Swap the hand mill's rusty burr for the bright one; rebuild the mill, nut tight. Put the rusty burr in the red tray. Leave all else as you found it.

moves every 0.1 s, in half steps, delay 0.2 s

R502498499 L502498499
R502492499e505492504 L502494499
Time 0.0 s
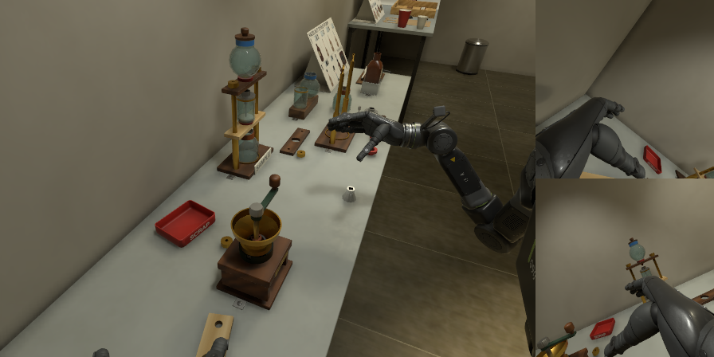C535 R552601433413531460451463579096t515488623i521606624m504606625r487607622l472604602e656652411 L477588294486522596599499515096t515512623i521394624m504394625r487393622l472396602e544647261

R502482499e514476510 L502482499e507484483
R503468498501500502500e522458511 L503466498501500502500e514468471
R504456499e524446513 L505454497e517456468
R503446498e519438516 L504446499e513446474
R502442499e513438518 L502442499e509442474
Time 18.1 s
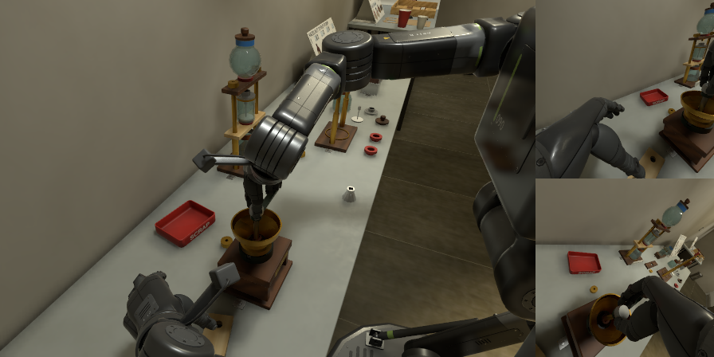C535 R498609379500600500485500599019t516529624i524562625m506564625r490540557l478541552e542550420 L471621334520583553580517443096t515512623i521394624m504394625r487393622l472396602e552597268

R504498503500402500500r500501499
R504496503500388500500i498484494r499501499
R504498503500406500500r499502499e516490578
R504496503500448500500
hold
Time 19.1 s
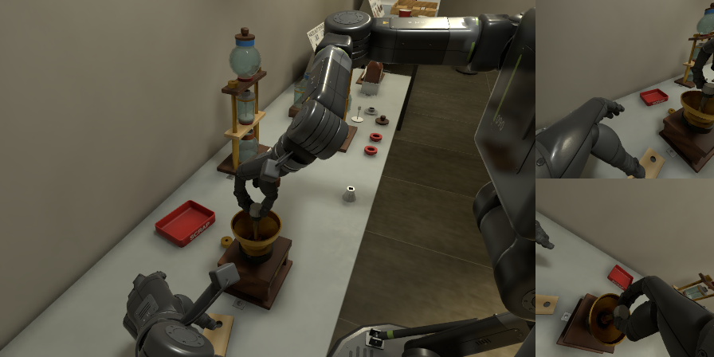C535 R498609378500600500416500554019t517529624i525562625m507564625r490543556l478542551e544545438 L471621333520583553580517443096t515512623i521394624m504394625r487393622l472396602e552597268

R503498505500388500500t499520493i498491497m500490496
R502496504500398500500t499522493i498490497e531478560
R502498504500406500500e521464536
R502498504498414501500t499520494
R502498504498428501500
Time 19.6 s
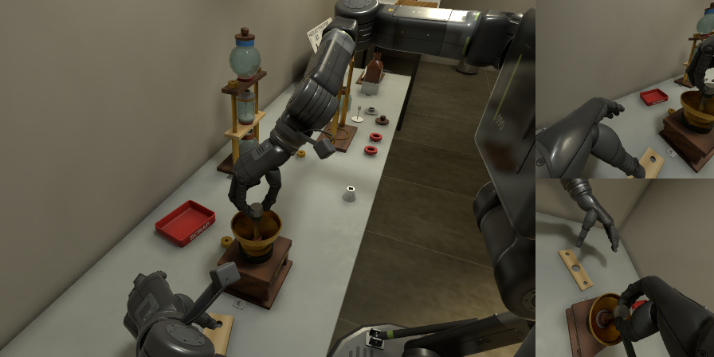C535 R499609378501600501407501462020t516529624i524563625m506564625r490543556l478542551e552540457 L471621334520583553580517443096t515512623i521394624m504394625r487393622l472396602e552597268

R500498504498436501500t499519494
R499498503500438500500i498490497m500490496
R499498503500436500500e501552502
R499498503498432501500t498519494e501584497
R499496503497430499500e498594483
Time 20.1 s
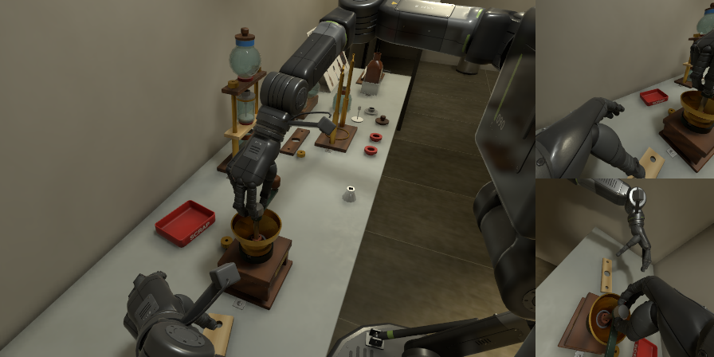C535 R499609379500600501448501415020t516528624i524563625m507564625r490543556l478542551e554536460 L471621334520583553580517443096t515512623i521394624m504394625r487393622l472396602e552597268

R501498502499420498500e487582457
R501498502500404500500
R501498502500390500500
R501498502500386500500
R501496502499408498500t499509497i499495498m500495498
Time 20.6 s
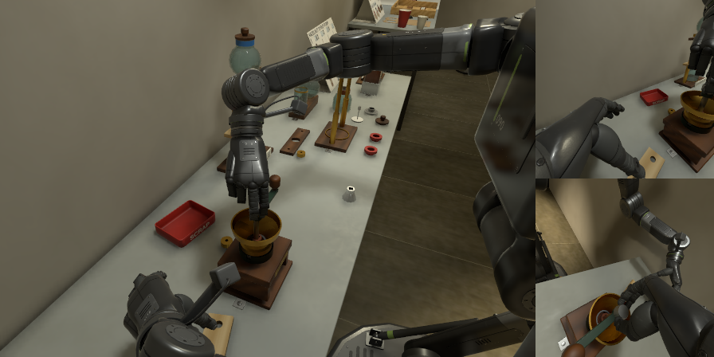C535 R499609379500600501520501402020t516529624i524563625m507564625r490543556l478542551e551556452 L471621334520583553580517443096t515512623i521394624m504394625r487393622l472396602e552597268

R501496502499444498500t500499500i500499500m500499500
R501496502500478500500i500501500m500501500
Rt500499500i500501500m500502500
R504498503500498500500t500498500i500502500m500502500
Rt500497500i500502500m500502500
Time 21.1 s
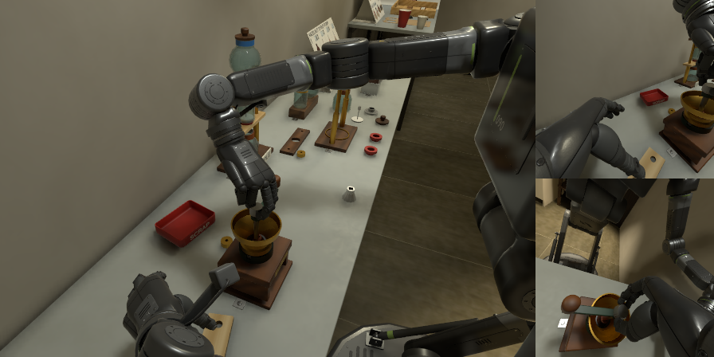C535 R498609379500600500569500428023t516527624i525565626m507566626r490543556l478542551e544555433 L471621334520583553580517443096t515512623i521394624m504394625r487393622l472396602e552597268

Rt499492500i499509499m500508499r500499504l501498502
Rm500508499l501497503
Ri499505500r500498507l501498504
Rt500499500m500501500r500500504
R503498501500526500500r500501503l500501504e505498527
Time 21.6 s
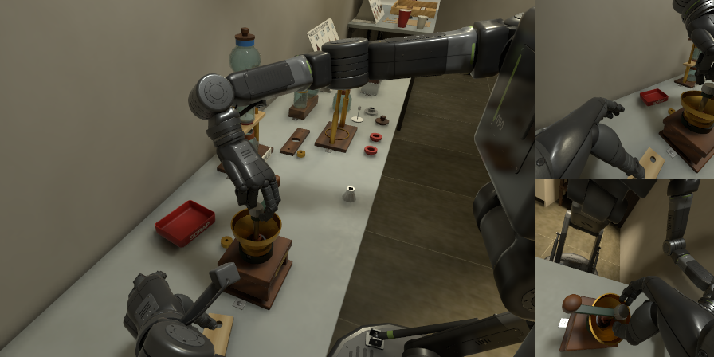C535 R498609379500600500569500428039t515520624i524574625m507574625r490542559l479539553e544555432 L471621334520583553580517443096t515512623i521394624m504394625r487393622l472396602e552597268

R503498501501570502500r500500502
R502498504501602502500l500500503
R505498504498610501500e544504606
R503496501497604499500r500499501e537480584
R502496499498592501500l501500501
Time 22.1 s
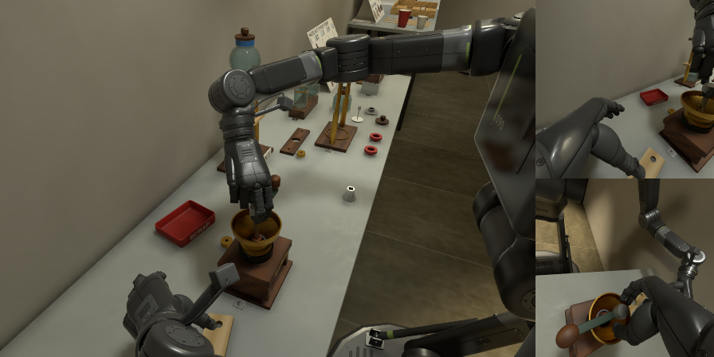C535 R498609379500600501524501403040t515519624i523574625m507574625r490541564l478540558e548556446 L471621334520583553580517443096t515512623i521394624m504394625r487393622l472396602e552597268

R502498499498582501500r500499501e518460543
R503498501498574501500r500500501
R504498503498572501500r500500501e503448514
R504498500500572500500
R503498501499572498500
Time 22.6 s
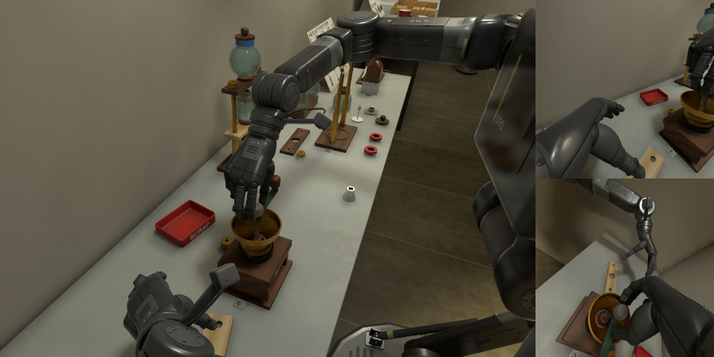C535 R498609379500600501449500414040t515520624i523574625m507574625r490540566l479539560e555548461 L471621333520583553580517443096t515512623i521394624m504394625r487393622l472396602e552597268

R503498501499576498500
R501498502498582501500
R500496500499592503500
R500496500501604502500
R502496499500612500500e462522418
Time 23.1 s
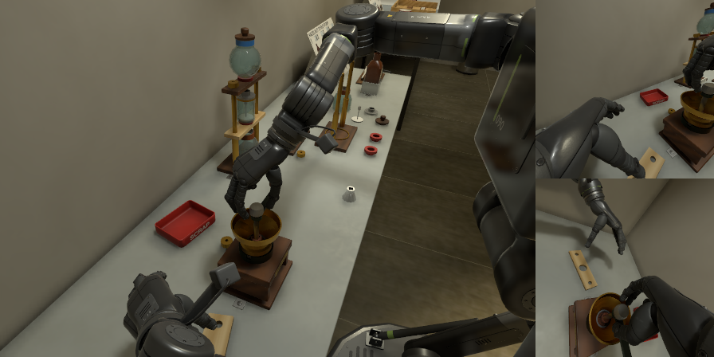C535 R499609379500600500406500466040t515520624i523574625m507574625r490540566l479539560e554544460 L471621334520583553580517443096t515512623i521394624m504394625r487393622l472396602e552597268

R501498502500616500500
R501498502502616499500t500504500i500495500m500496500e467522402
R503500501502616499500e472518399
R504500500502614499500t500504500i500495500m500496500e479508398
R505500502502616499500t500504501i500495500m500496501e485508402
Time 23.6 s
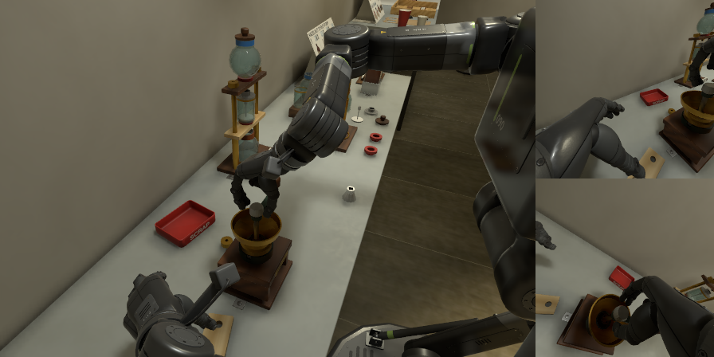C535 R498609379500600499422500562035t515521624i523572626m507572625r490540566l479539560e545551440 L471621334520583553580517443096t515512623i521394624m504394625r487393622l472396602e552597268

R505498502502594499500t499503500i500495500m500496500e492504423
R504498500500550500500t499504500i500494500m500495500
Rt500505500i500494500m500495500
Rt500505500i500499500m500495500
R504498503500478500500t501506499i500496499m499498499
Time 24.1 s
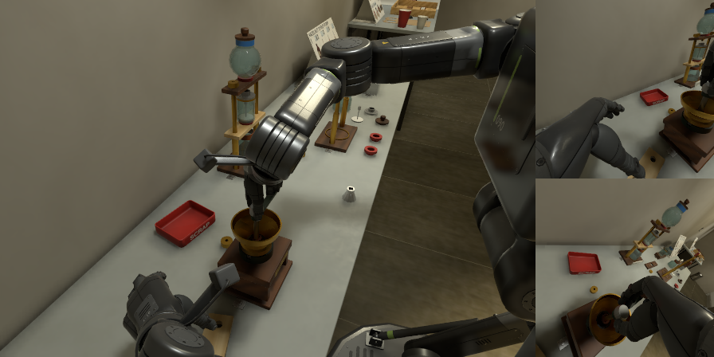C535 R498609378500600500485500599024t515526625i524565626m507566625r490540566l479539560e542553421 L471621333520583553580517443096t515512623i521394624m504394625r487393622l472396602e552597268

R501498502500436500500t501513496i499493497m499496497r500500497l500500497
R501498502500402500500t501513495i499492497m499495497e505468570
R502498504500388500500t500512496r500500497
R502496504500388500500t500513496r500500497l501500498
R502496504500386500500t500515496m500495498l501501498
